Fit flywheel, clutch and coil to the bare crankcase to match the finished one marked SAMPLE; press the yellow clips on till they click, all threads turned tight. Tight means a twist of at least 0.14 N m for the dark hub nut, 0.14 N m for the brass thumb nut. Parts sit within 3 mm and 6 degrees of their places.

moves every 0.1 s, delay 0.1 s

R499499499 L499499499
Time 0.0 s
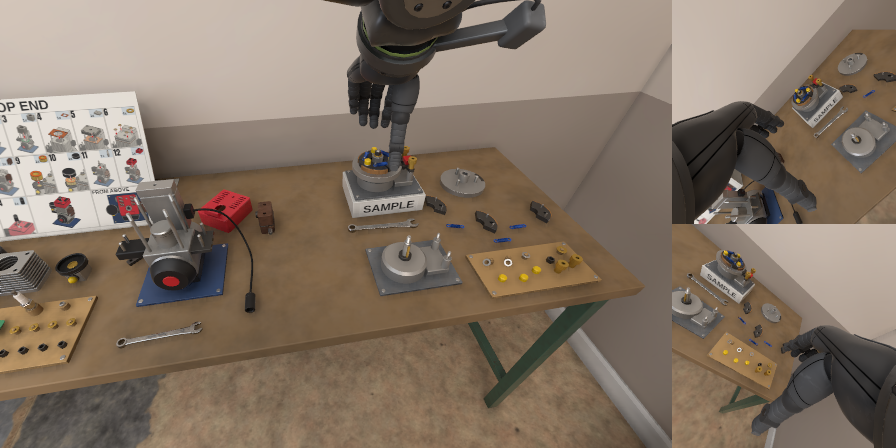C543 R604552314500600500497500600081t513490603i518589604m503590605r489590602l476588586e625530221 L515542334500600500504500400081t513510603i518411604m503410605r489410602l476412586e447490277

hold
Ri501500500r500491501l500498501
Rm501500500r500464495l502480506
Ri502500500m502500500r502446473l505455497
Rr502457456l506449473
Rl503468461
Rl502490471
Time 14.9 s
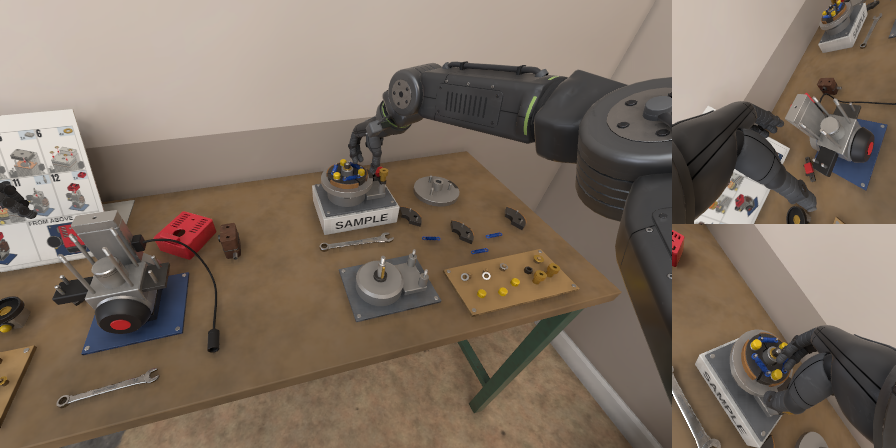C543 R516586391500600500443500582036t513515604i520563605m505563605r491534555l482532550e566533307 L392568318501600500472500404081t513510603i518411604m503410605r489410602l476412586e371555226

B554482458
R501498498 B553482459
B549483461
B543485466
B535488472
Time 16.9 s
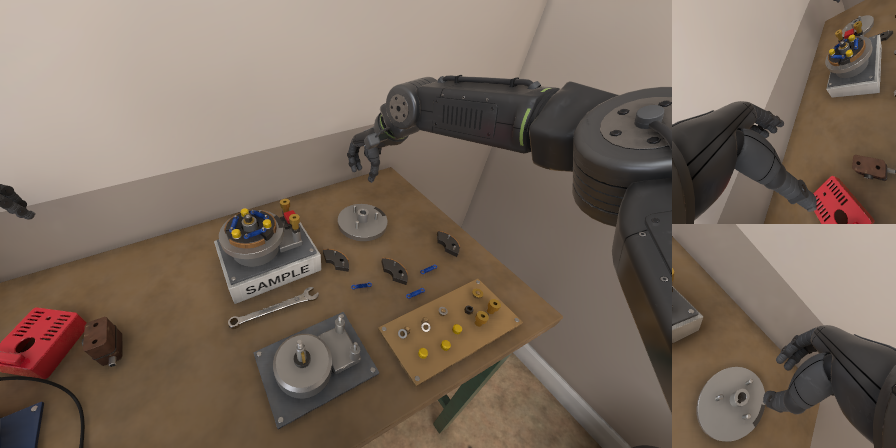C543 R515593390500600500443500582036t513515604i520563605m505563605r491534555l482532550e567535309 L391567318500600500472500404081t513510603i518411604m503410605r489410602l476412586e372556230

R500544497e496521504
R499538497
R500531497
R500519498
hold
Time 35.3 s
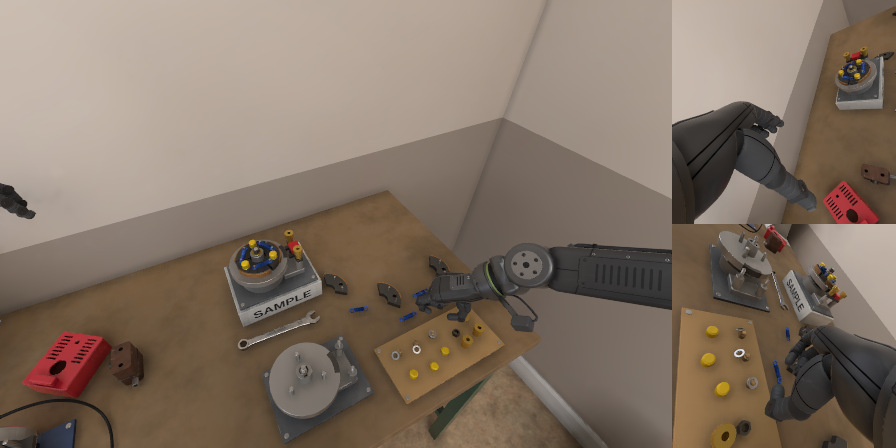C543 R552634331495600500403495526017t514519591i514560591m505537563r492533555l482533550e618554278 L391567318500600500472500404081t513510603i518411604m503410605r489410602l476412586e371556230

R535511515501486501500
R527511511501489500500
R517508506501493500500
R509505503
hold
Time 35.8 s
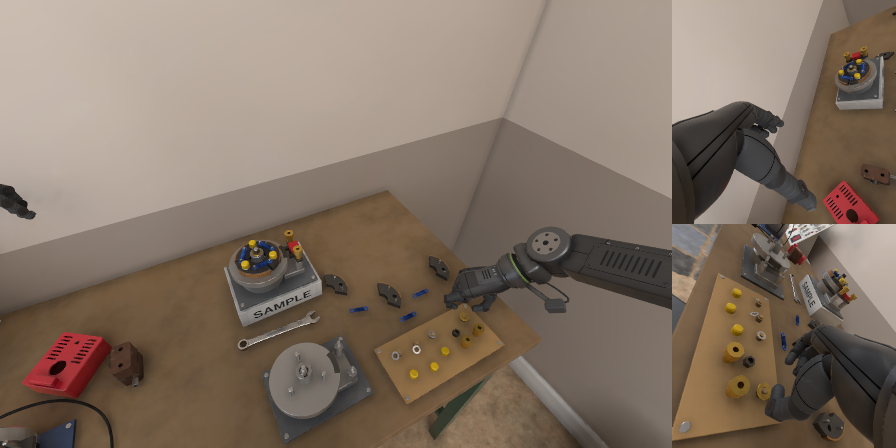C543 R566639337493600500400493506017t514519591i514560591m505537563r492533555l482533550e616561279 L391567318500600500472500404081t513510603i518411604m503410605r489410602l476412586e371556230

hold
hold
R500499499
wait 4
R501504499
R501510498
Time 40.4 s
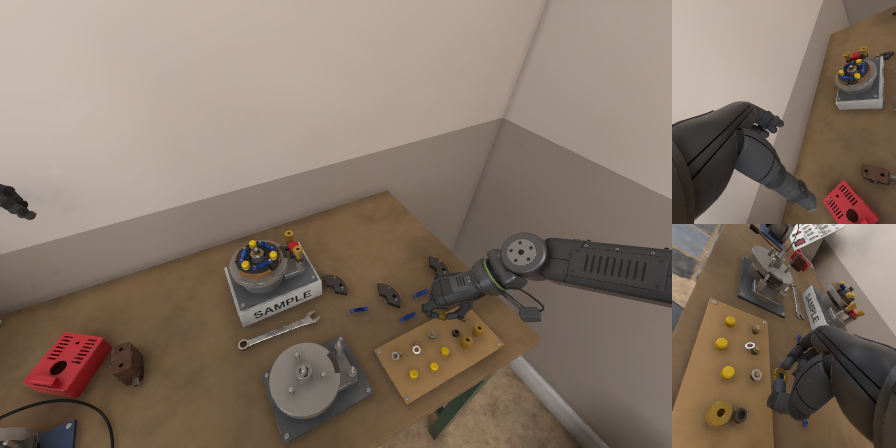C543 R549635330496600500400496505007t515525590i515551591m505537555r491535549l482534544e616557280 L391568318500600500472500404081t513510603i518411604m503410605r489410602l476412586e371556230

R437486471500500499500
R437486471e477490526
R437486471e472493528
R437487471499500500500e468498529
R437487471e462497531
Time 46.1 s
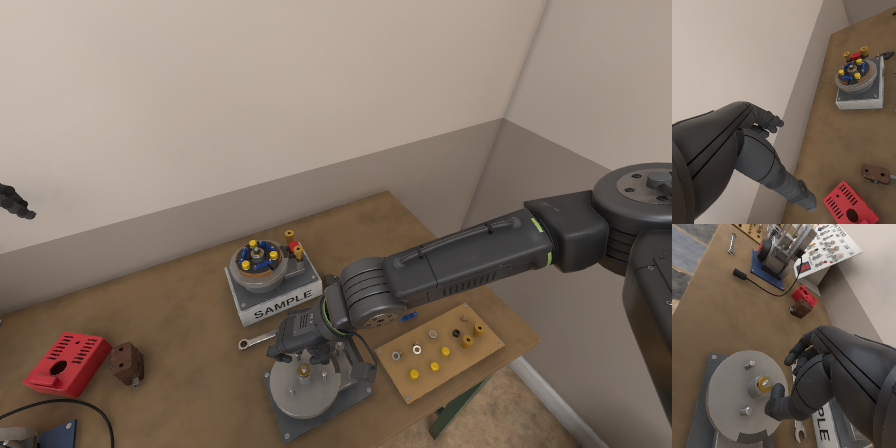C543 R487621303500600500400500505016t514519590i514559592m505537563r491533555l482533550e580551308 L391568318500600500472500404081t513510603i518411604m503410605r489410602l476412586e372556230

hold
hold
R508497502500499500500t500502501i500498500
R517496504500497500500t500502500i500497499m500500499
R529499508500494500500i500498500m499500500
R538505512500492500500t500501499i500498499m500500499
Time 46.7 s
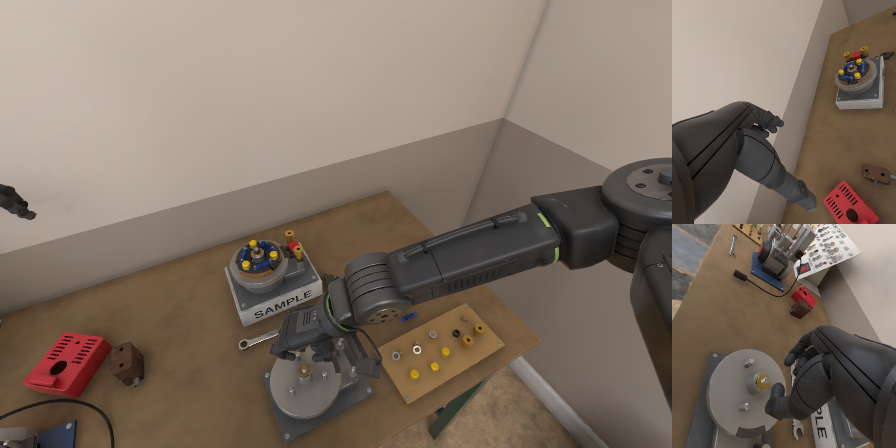C543 R489620304500600500400500504014t514521591i514557592m505537562r491533555l482533550e582549307 L391568318501600500472500404081t513510603i518411604m503410605r489410602l476412586e372556230

R548511516500489500500t500503499i500496499m500500498r500501498l500500498
R555514519500487500500t500501500i500501500m500500501r500501500l501500500
R560516520500486500500t500500501i500501501m500500501l500500501
R564518521500485500500r500500501
R565519521500485500500
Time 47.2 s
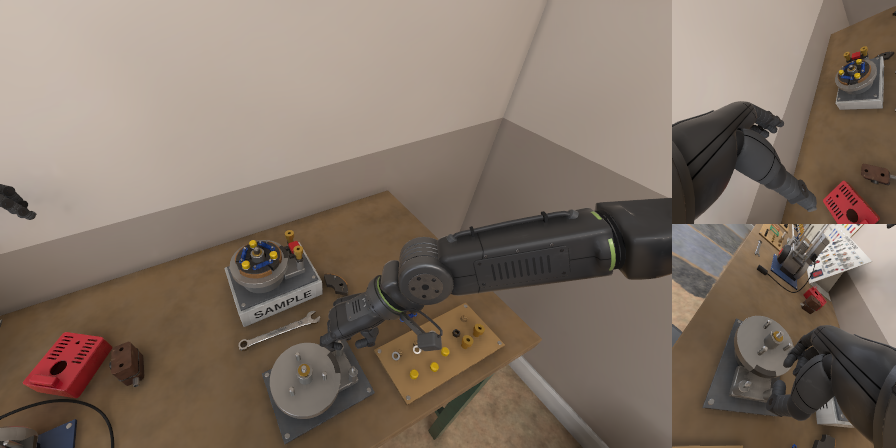C543 R508624311500600500401500488011t514523590i514556591m505537562r491534555l482533550e597550299 L391568318501600500472500404081t513510603i518411604m503410605r489410602l476412586e371556230

R566519521500485500500e527519475
R566519521500485500500
R565518521500485499500
R563518521500485499500
R560517520500485499500
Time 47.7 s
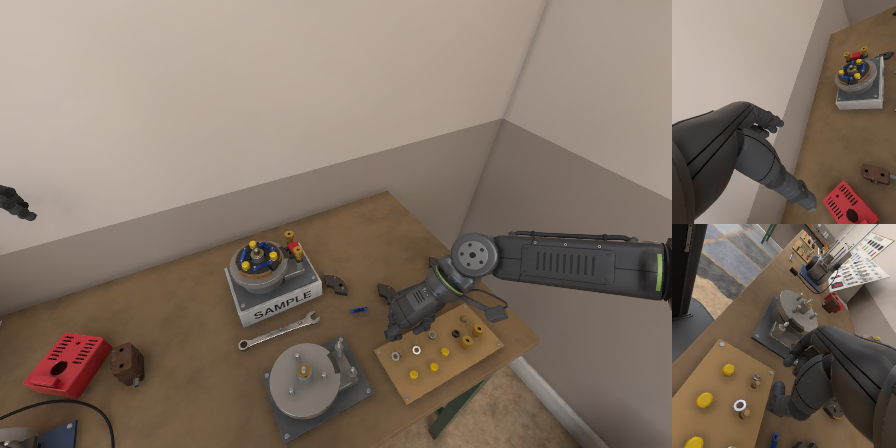C543 R535633320499600500405499468012t514522591i515556592m505537562r491534555l482533550e609559288 L391568318501600500472500404081t513510603i518411604m503410605r489410602l476412586e371556230

R554516517500487499500e502507497
R547514515500489499500e500505499
R537513511500492499500e497506503
R527512508500494499500e497506502
R516509504500496499500e496504504
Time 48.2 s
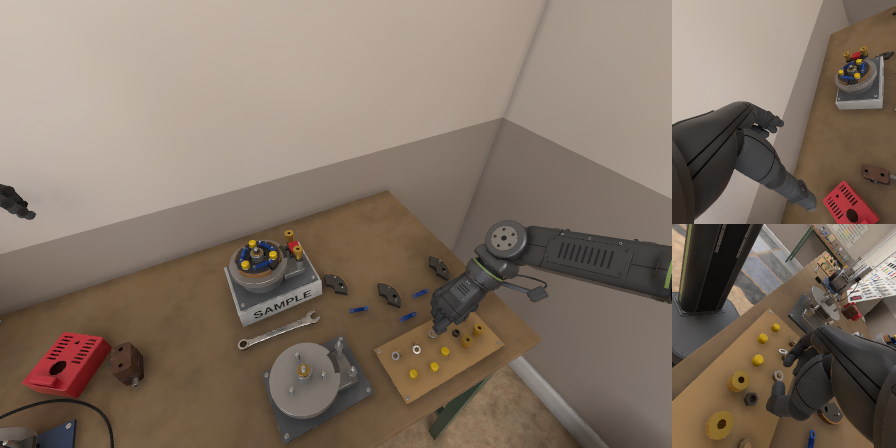C543 R558639328499600499413499451012t514522591i515556592m505537562r491534555l482533550e610563286 L391568318500600500472500404081t513510603i518411604m503410605r489410602l476412586e371556230

R508505502
hold
hold
hold
R500504499
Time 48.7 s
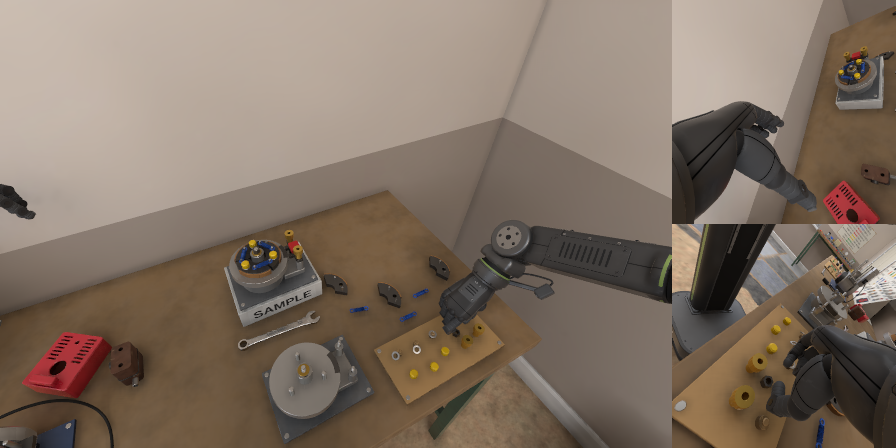C543 R561641329500600499414499448012t514522591i515556592m505537562r491534555l482533550e610563286 L391567318500600500472500404081t513510603i518411604m503410605r489410602l476412586e371556230

R501509499
R501515499
R501517499
R501516498
R501512499
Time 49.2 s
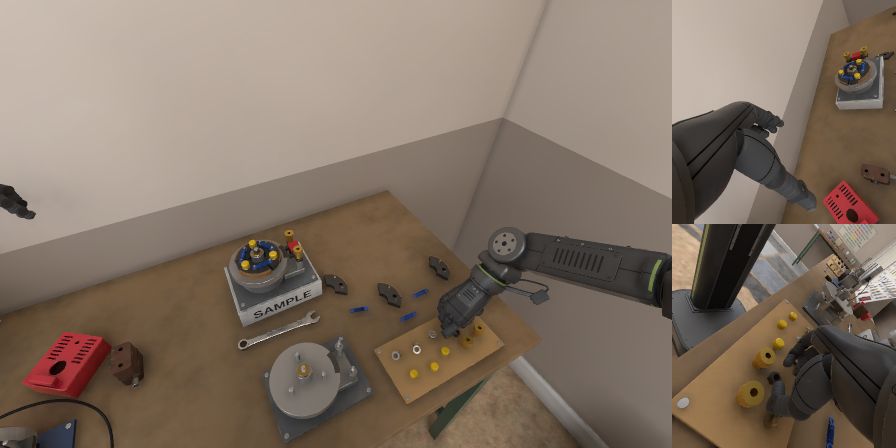C543 R561646329500600499414499448012t514522591i515556592m505537562r491534555l482533550e609565287 L391567318500600500472500404081t513510603i518411604m503410605r489410602l476412586e371556230

hold
hold
R500500499
R500500499
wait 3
Rt500503500i500497500
Rt500505500i500495500
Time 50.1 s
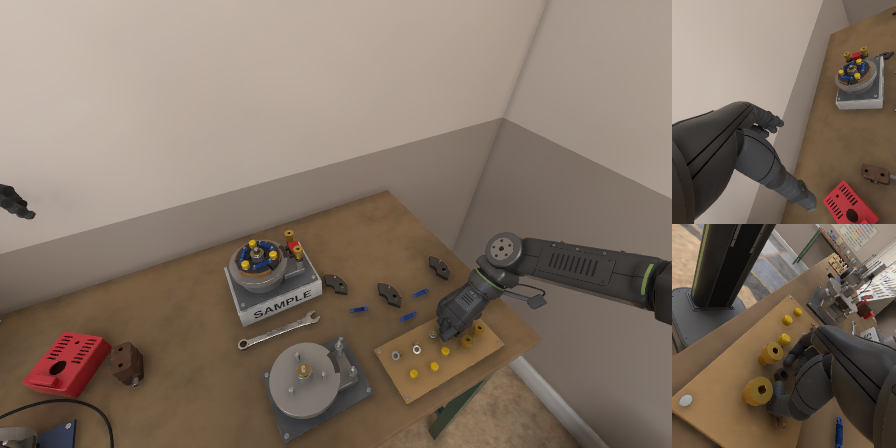C543 R561649329500600499414499448011t514523591i515556592m505537562r491534555l482533550e608567287 L391567318500600500472500404081t513510603i518411604m503410605r489410602l476412586e371556230

Ri500495500
Ri501494500
Ri501494500
Rt500497499i500499499
Rt501501498i501498498m500500499r500500499l501500499
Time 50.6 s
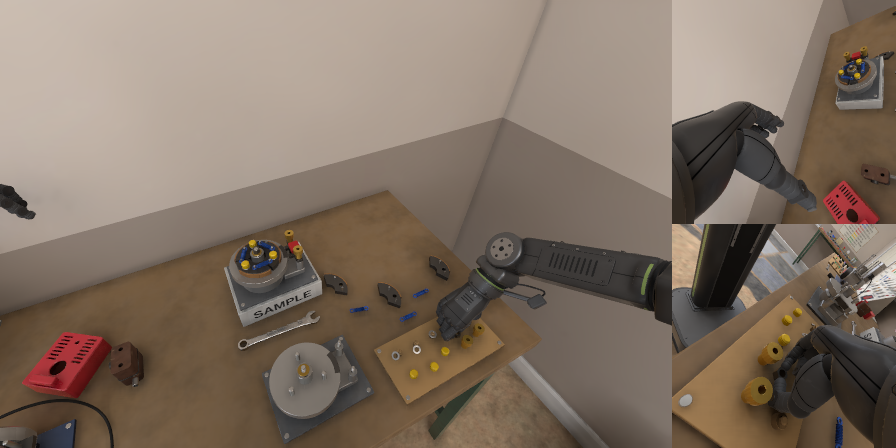C543 R561649329500600499414499448004t514526591i515549593m505537562r491534555l482533550e608567287 L391567318500600500472500404081t513510603i518411604m503410605r489410602l476412586e371556230

Rt501505497i501496497m500500497r500500497l501500498
Ri501494497
Rm500500497l501500498
Rt501506498i501493497m500500497r500500498l500500498
Rr500500498
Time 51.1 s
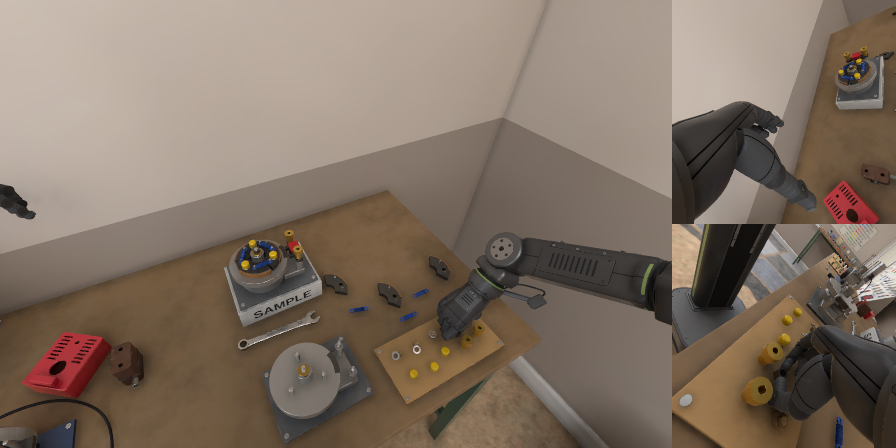C543 R561649329500600499414499448003t515527590i516548591m505537559r492534553l483533548e608567287 L391567318500600500472500404081t513510603i518411604m503410605r489410602l476412586e371556230

Rt500506498m500500497r500500498l500500498
Rr500500498
hold
R500496499m500500498r500501498l500501498
R500490499
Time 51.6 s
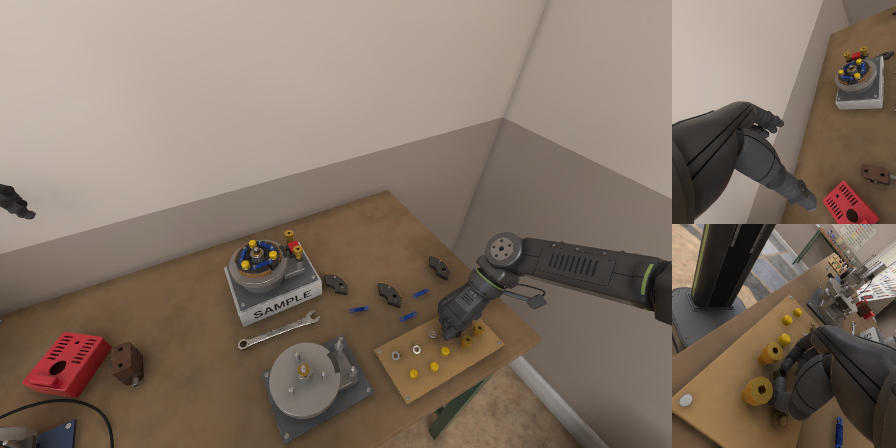C543 R561649329500600499414499448003t515527590i516548591m505537555r492534550l482533546e608567287 L391567318500600500472500404081t513510603i518411604m503410605r489410602l476412586e371556230

R498482498
R493475497501501500500m500501499r500501498l500501499
R483472493500502500500
R469474488500503500500e501486502
R455478483500504500500e497486506
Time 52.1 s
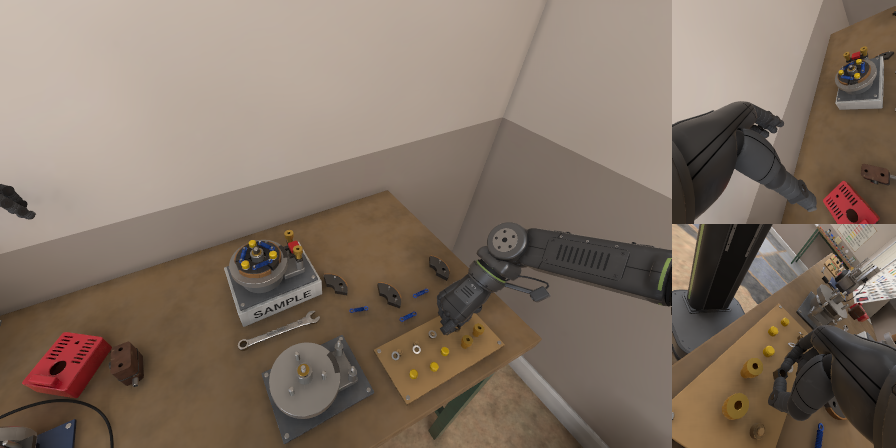C543 R557640328500600500414500450004t515527590i516548591m505538553r492535547l482535543e610564286 L391567318500600500472500404081t513510603i518411604m503410605r489410602l476412586e371556230

R444481480500505500500
R438483477500506501500
R434483476500506501500
R434484475500506501500e480493520
R433484476500506501500e473490525
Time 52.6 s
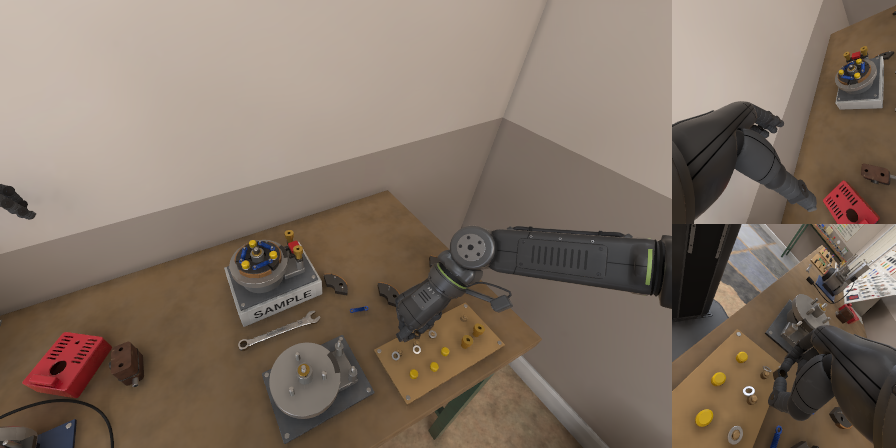C543 R533633319501600500410501456004t515527590i516548591m505538553r492535547l482535543e607559290 L391568318500600500472500404081t513510603i518411604m503410605r489410602l476412586e371556230

R433484476499507501500e468489527
R433484476499507501500e461487529
R435484476500506501500
R438485477500506501500
R443487479500505501500
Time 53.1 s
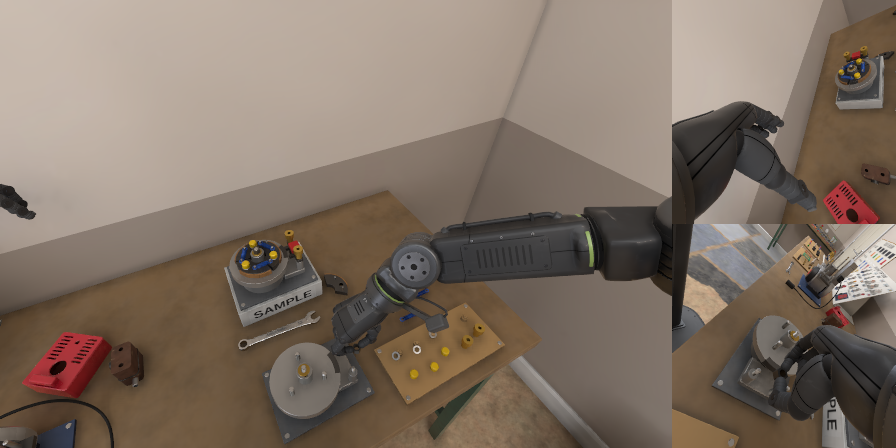C543 R506626310501600500406501465004t514527590i516548591m505538553r492535547l482535543e594554301 L391568318500600500472500404081t513510603i518411604m503410605r489410602l476412586e371556230

R450489481500505501500e457486519
R462495485e464489514
R474504489
R485508493500502501500
R494506496500501501500
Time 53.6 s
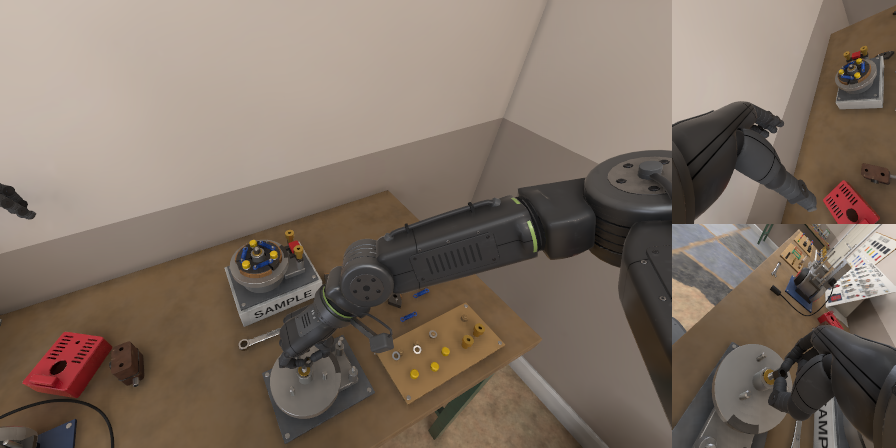C543 R488625303501600499405500470004t514527590i516548591m505538553r492535547l482535543e576549309 L391567318500600500472500404081t513510603i518411604m503410605r489410602l476412586e372556230

hold
hold
hold
R500500500500500501500
R501500501500500503500
R501501501500500505500
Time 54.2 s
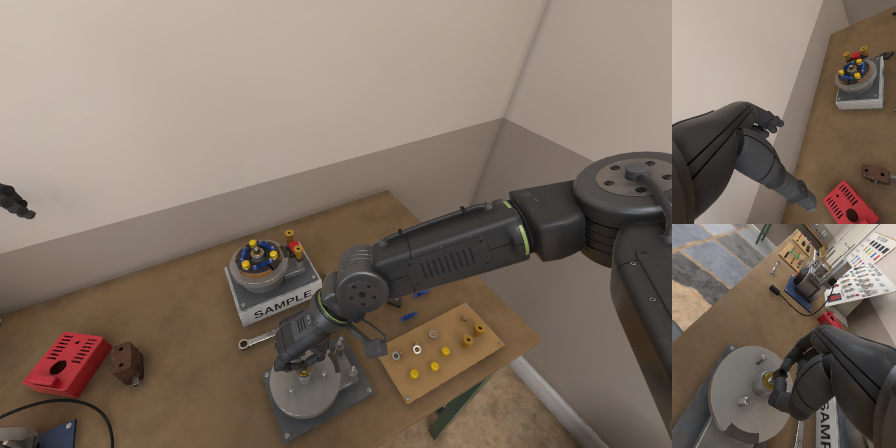C543 R487625303499600499404499471004t514527590i516548591m505538553r492535547l482535543e576550309 L391567318501600500472500404081t513510603i518411604m503410605r489410602l476412586e372556230

R502503501
R501505500
R501505499
R500504499
R501503499
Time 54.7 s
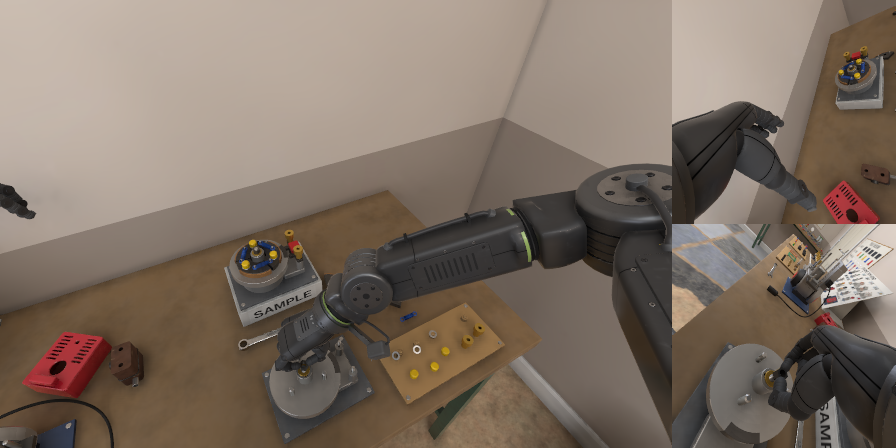C543 R487627304496600499405496471004t514527590i516548591m505538553r492535547l482535543e577553309 L391567318500600500472500404081t513510603i518411604m503410605r489410602l476412586e372556230

R501503499
R501503499
R501503499
R501502499
hold
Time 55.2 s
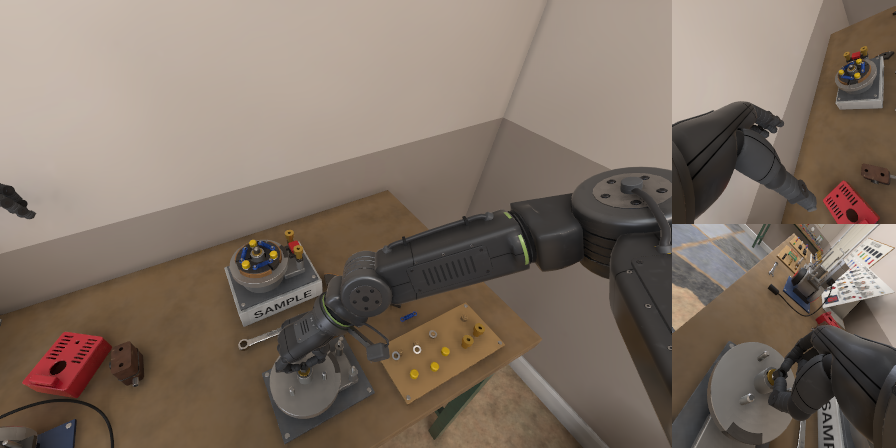C543 R487629304496600499405496471004t514527590i516548592m505538553r492535547l482535543e577554309 L391567318500600500472500404081t513510603i518411604m503410605r489410602l476412586e372556230

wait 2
Rt500503499i500496498
Rt500499500i500499500
Ri500501500
R501500499t500498500i500502500
Rt500498500i500502500
Rt500498500i500502500
Rt500499500
Rt500501500i500503500m500499503r500499502l500499502
R500499503500500499500m500500505r500499505l501498503
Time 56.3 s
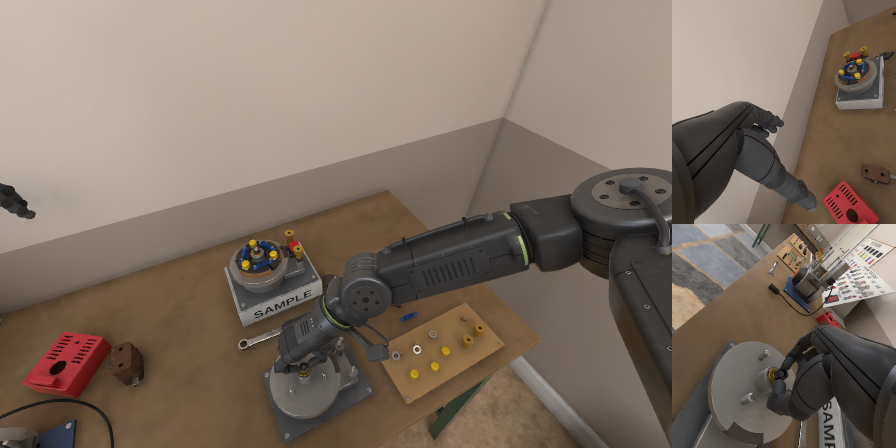C543 R487629304496600499405496471008t514524590i515552592m505538553r492535547l482535543e577554309 L391567318500600500472500404081t513510603i518411604m503410605r489410602l476412586e372556230

R497497512500500497500m500500505r500499505l501498503
R494497510500501496500m500500505l500499504
R491498499m500499504l500500503e485492505
R495499484m500499503r500500502
R503499474i499500500m500500502l500500502
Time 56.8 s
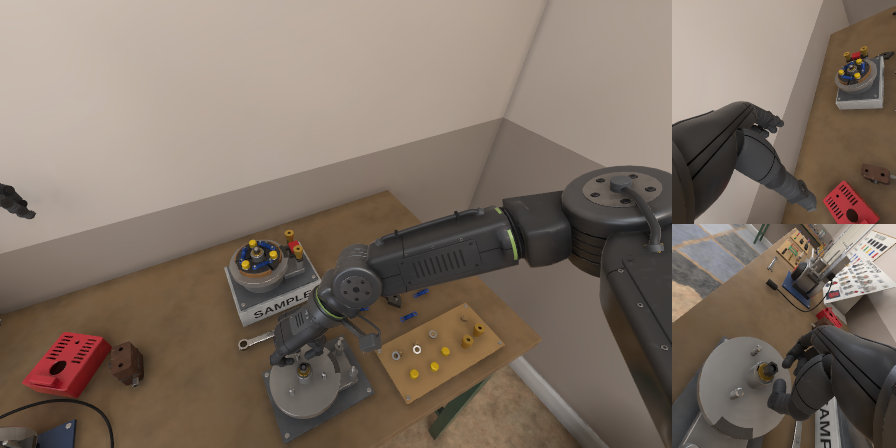C543 R485628306499600499404499471008t514525590i515554592m505537560r492534552l482533548e574553310 L391568318500600500472500404081t513510603i518411604m503410605r489410602l476412586e372556230

R513499476r500500502
R519500483500499500500t506501500r500500502
R518500495t511501500
R510499513t506502499
R499500523t501500500
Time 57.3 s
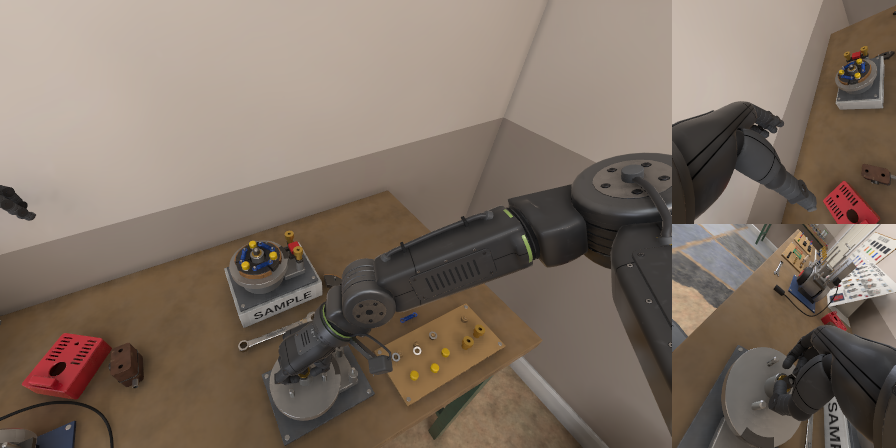C543 R489629300499600500404499471008t514525591i515554592m505537562r492534555l482533550e576550309 L391568317500600500472500404081t513510603i518411604m503410605r489410602l476412586e371556229

R489500524e490508504
R485501515t499500500i500497499
R485500497t499500500
R492499481
R503498472
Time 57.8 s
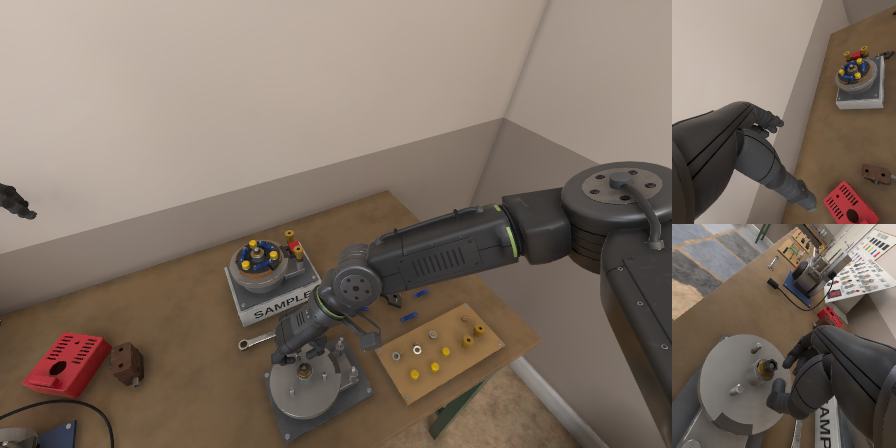C543 R485629305500600499404500471008t515525590i515554592m505537562r492534555l482533550e572551310 L391568318500600500472500404081t513510603i518411604m503410605r489410602l476412586e372556229

R512499476
R519500484t506502499e513493496
R516500497t508504498
R510499514t503502499
R499500523t500501500
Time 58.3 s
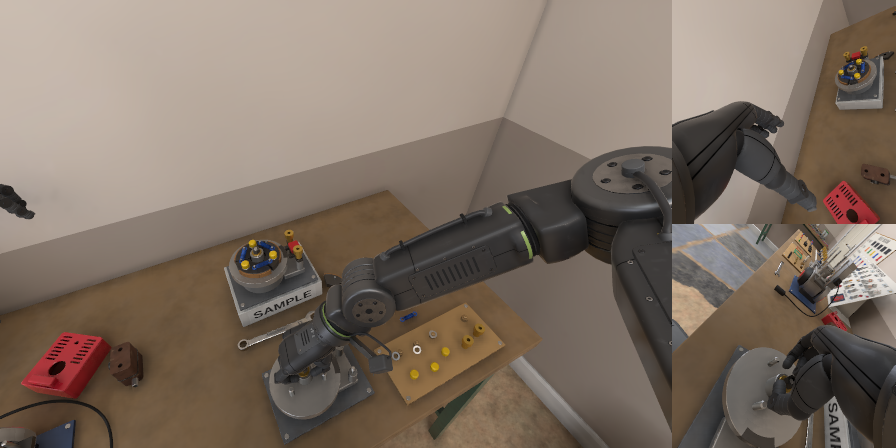C543 R489628300499600500404499471008t515525590i515554592m505537562r492534555l482533550e575548309 L391567317500600500472500404081t513510603i518411604m503410605r489410602l476412586e371556230

R489500523t499500500
R485501514
R485500497
R492499482e487490503
R502499473e495485501
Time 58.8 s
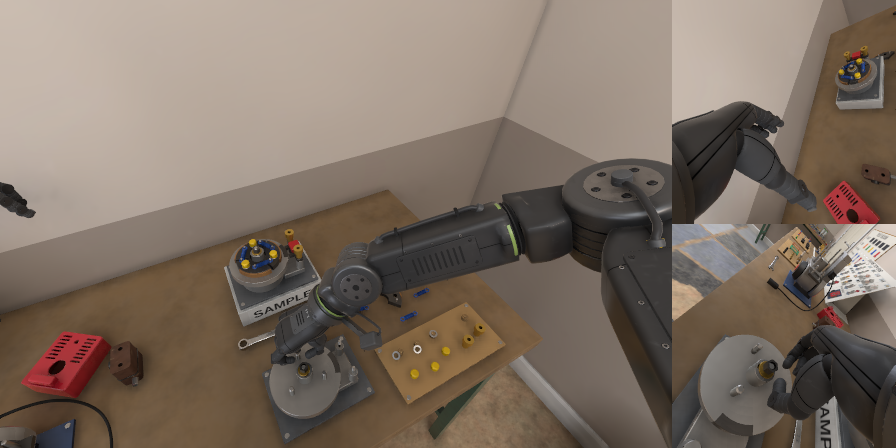C543 R485628305500600499404500471007t514525590i515554592m505537562r492534555l482533550e572550310 L391567318500600500472500404081t513510603i518411604m503410605r489410602l476412586e372556230

R512499476e502484499
R519500483t506501500e512492496
R518500495t511502499
R510499513t506502499
R499499523t501501500
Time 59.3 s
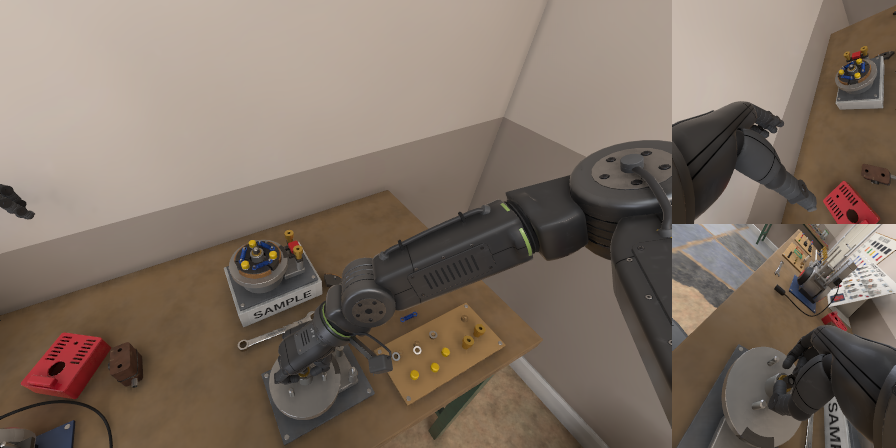C543 R489627301499600500404499471008t515525591i515554592m505537562r492534555l482533550e576547309 L391566317500600500472500404081t513510603i518411604m503410605r489410602l476412586e371556230

R489501524t499500500
R485501515
R485501497
R492499481e486488504
R502499472
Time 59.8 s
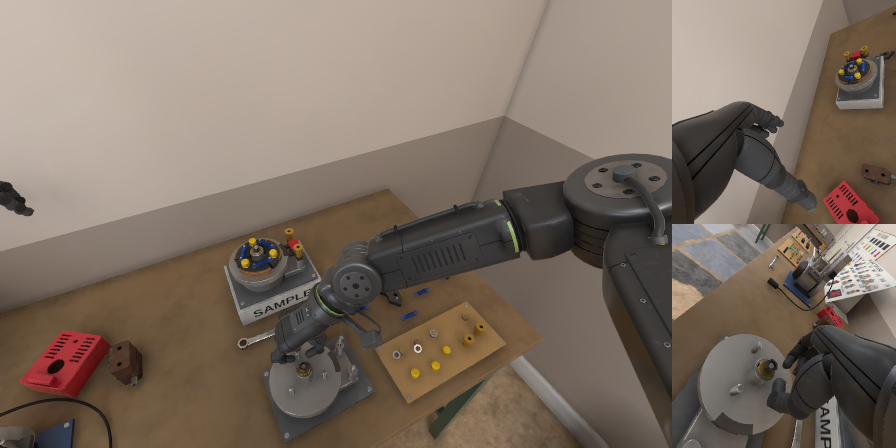C543 R485628305500600499404500471008t515525590i515554592m505537562r492534555l482533550e572549310 L391566318500600500472500404081t513510603i518411604m503410605r489410602l476412586e372555230

R512499476
R519500483
R517500496t510503498
R510499514
R499500523t501501500
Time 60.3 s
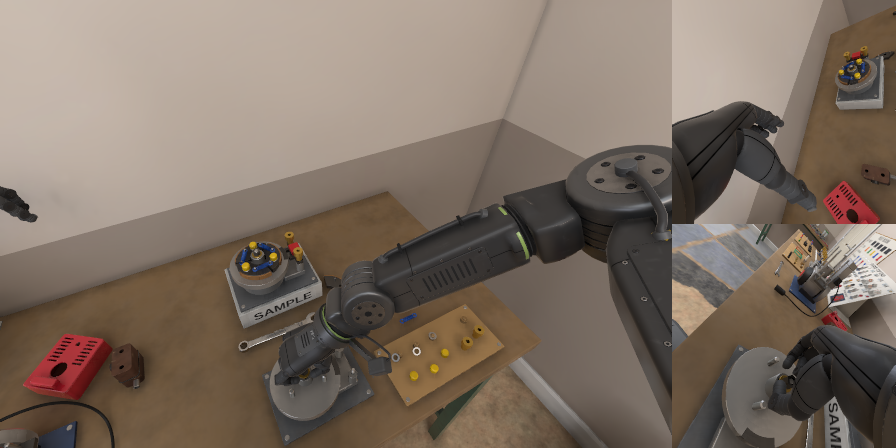C543 R489630300499600500404499471008t514525591i515554592m505537562r492534555l482533550e574548309 L391569317500600500472500404081t513510603i518411604m503410605r489410602l476412586e371556229

R490501523
R485501514t499499501
R485500497e482496504
R492499482
R503499473
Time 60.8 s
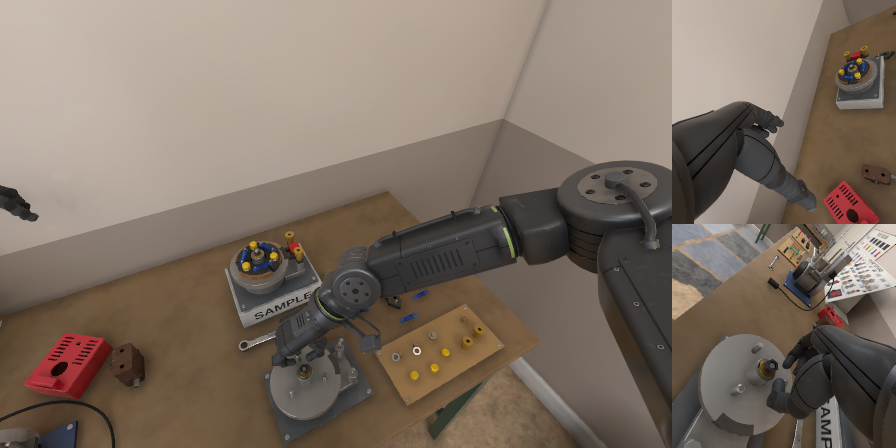C543 R485629305500600499404499471008t515525591i515554592m505537562r492534555l482533550e571549310 L391568318500600500472500404081t513510603i518411604m503410605r489410602l476412586e371556230

R512498476
R519499483t505503499
R516499497t508504498
R510500515t503503499
R499501523t500501500
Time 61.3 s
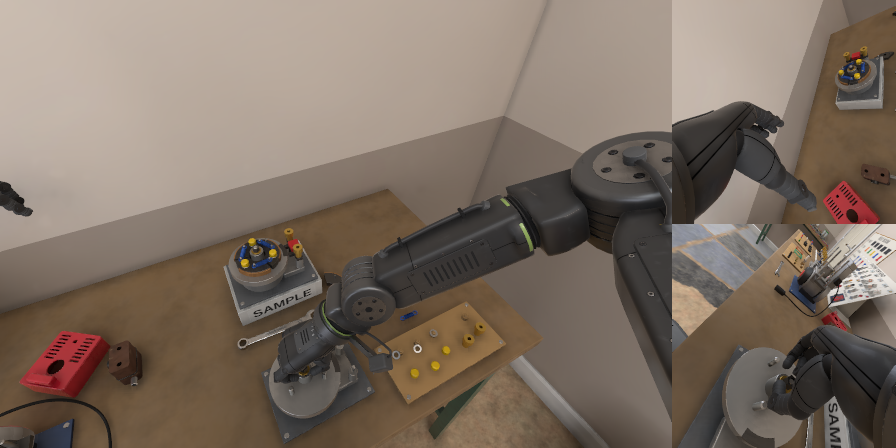C543 R489627300499600500404499471008t514525591i515554592m505537562r492534555l482533550e574545309 L391566318500600500472500404081t513510603i518411604m503410605r489410602l476412586e371555230

R490500523t499500500e493509503
R485500514e483502505
R485500497e481495505
R492500481e485491503
R502499473e495486500
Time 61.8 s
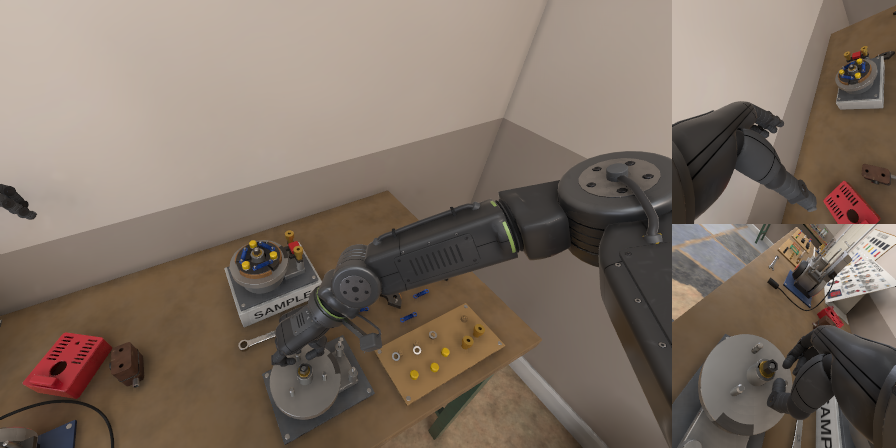C543 R485629306500600499404499471007t515525591i515554592m505537562r492534555l482533550e570549310 L391568318500600500472500404081t513510603i518411604m503410605r489410602l476412586e372556229

R512499476
R518500483
R517499496t509503498
R510499513t504502499
R500500523t501500500
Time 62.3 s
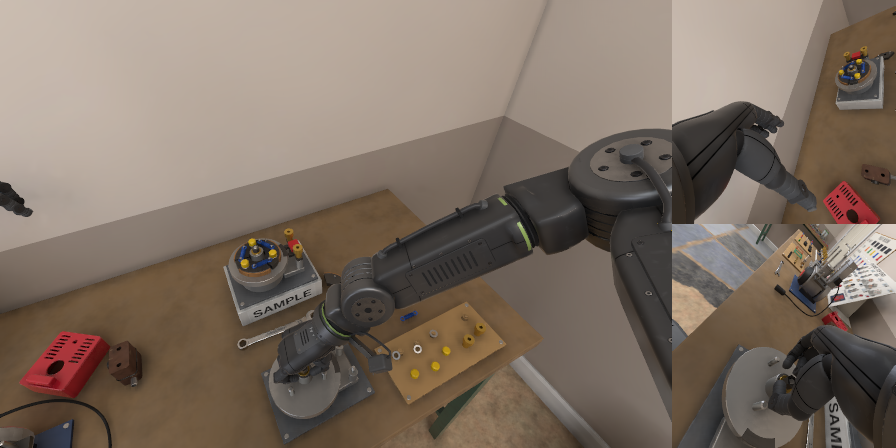C543 R489628300499600500404499471008t514525591i515554592m505537562r492534555l482533550e573544309 L391566317500600500472500404081t513510603i518411604m503410605r489410602l476412586e371555230

R490501524
R485501514t499500500e485504505
R485500497e480494505
R492499481e484486503
R502499473e492484501
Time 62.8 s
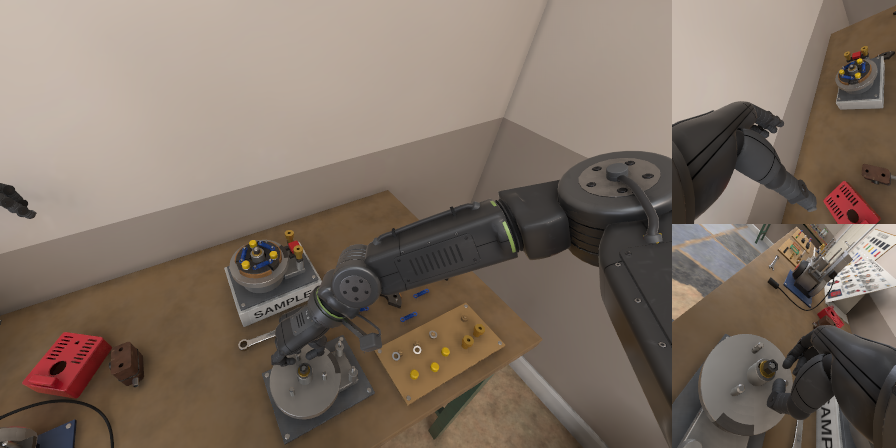C543 R485630305500600499404500471008t514525591i515554592m505537562r492534555l482533550e570549310 L391568318500600500472500404081t513510603i518411604m503410605r489410602l476412586e372556229

R512499476e503487498
R518499484t506502500
R517500497t509504498
R510499514t505503499
R500500523t501501500
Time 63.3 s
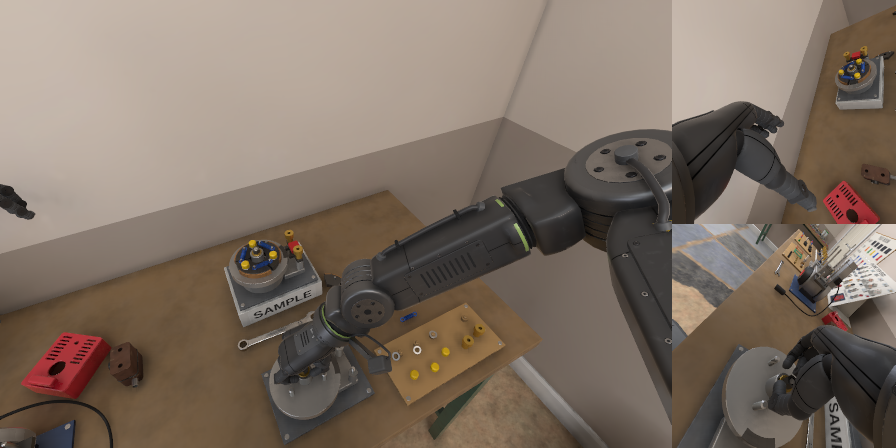C543 R489629300499600500404499471008t514525591i515554592m505537562r492534555l482533550e572544309 L391567317500600500472500404081t513510603i518411604m503410605r489410602l476412586e371556230

R490500523
R487500518t499499500
hold
hold
hold
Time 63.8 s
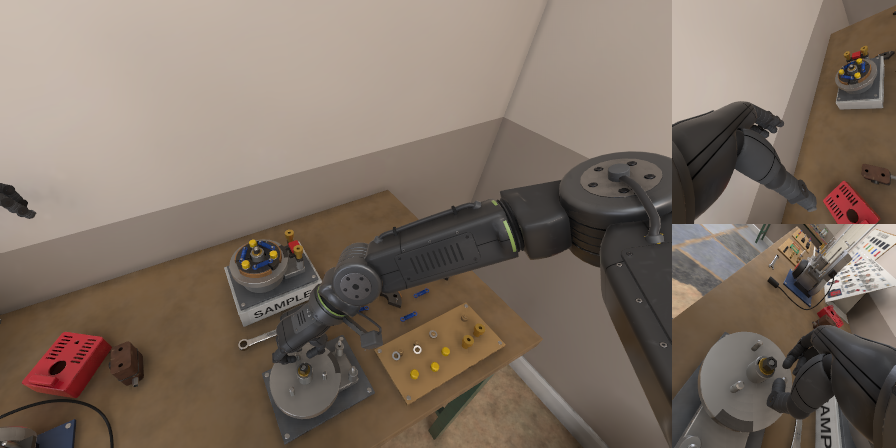C543 R486629308500600499404500471008t515525591i515554592m505537562r492534555l482533550e572550310 L391567318500600500472500404081t513510603i518411604m503410605r489410602l476412586e372556230

hold
hold
R497500492
R495500483e488488502
R499499474e488481502
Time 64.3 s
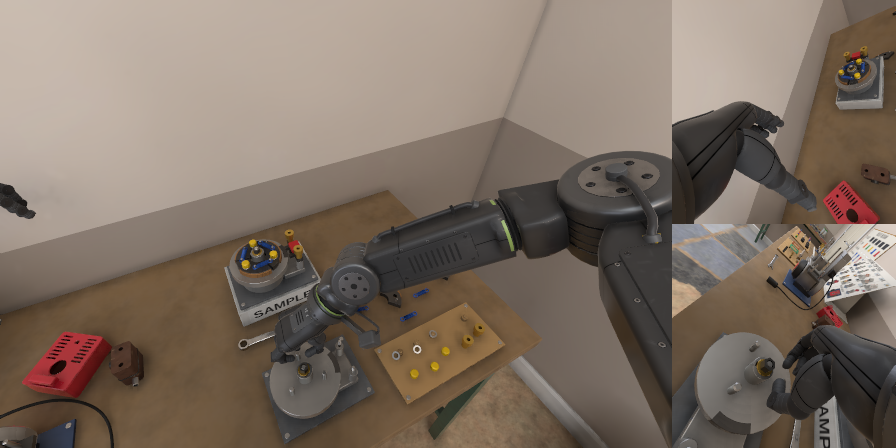C543 R485629307500600500404500471008t515525591i515554592m505537562r492534555l482533550e572550310 L391567318500600500472500404081t513510603i518411604m503410605r489410602l476412586e372556230

R507499472e494480500
R516500479
R519500489t508503499
R514499506t508504498
R505500520t502502499
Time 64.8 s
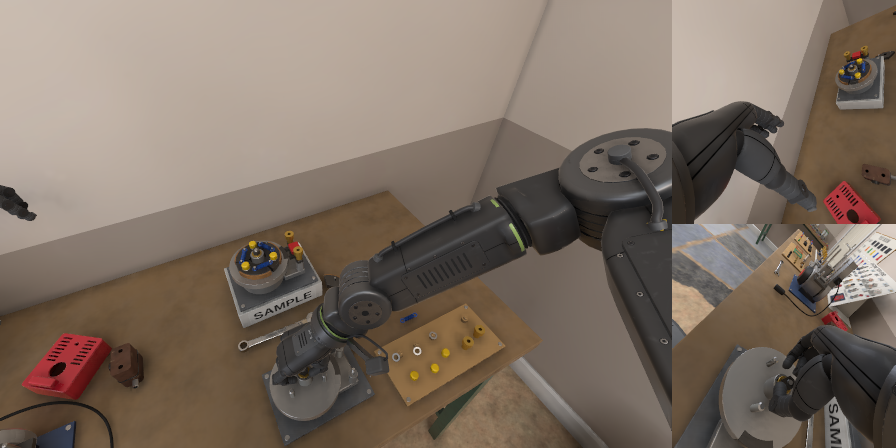C543 R488629299499600500404499471009t513524591i515554592m505537562r492534555l482533550e571544309 L391568317500600500472500404081t513510603i518411604m503410605r489410602l476412586e372556229

R494501524t500500499
R486501520t499500500
R485500505
R488499489e481490504
R497499477e486482502
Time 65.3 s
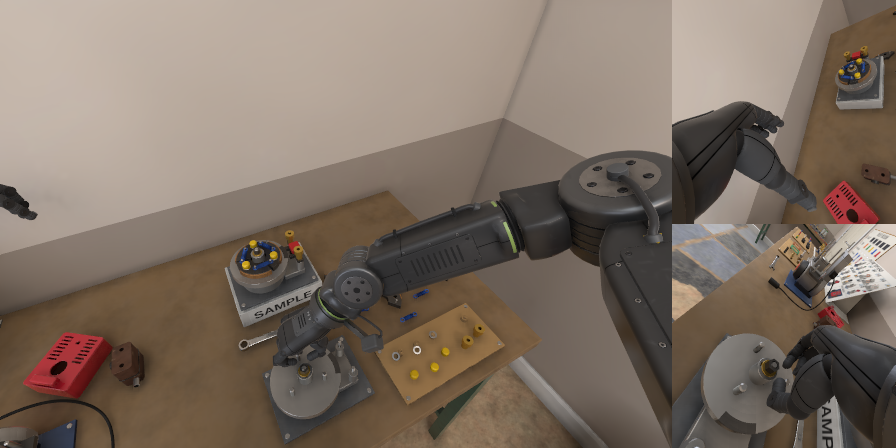C543 R485630306500600499404499471007t515525590i515554592m505537562r492534555l482533550e570549310 L391568318500600500472500404081t513510603i518411604m503410605r489410602l476412586e372556229

R507499473e493480500
R516500479e506488497
R519500488t507502500e515497496
R513500504t508503498
R505499520t502501499
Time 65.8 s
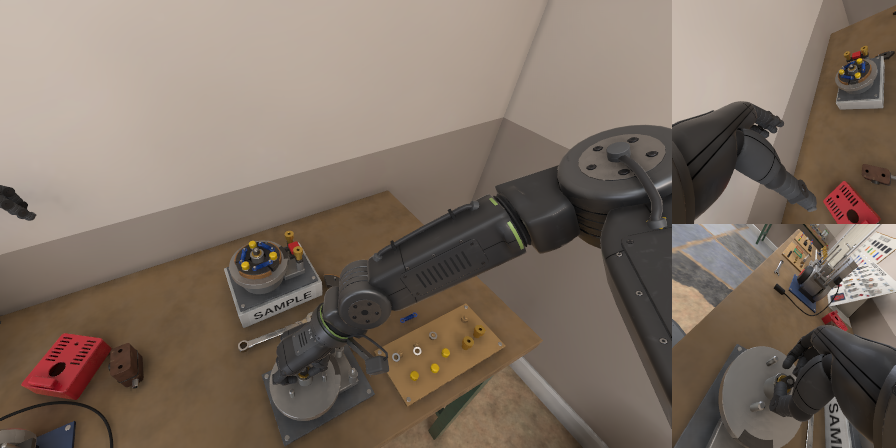C543 R488629299499600500404499471008t513524591i515554592m505537562r492534555l482533550e571543309 L391568317500600500472500404081t513510603i518411604m503410605r489410602l476412586e372556229

R494500524
R487500520
R485501505
R487500489
R497499476
